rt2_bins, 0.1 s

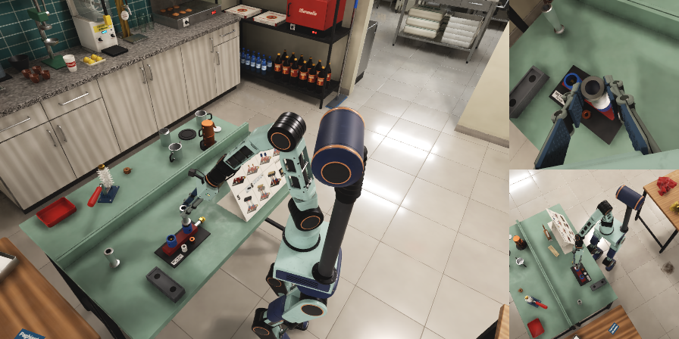R 513 33 179, 58 31 -75, 47 -88 0, 34. Base. Camera -18 810 1199, 22 -72 -66, -96 -30 1

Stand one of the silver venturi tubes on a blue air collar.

0 128 128 124 128 128 128 255 128 128 128
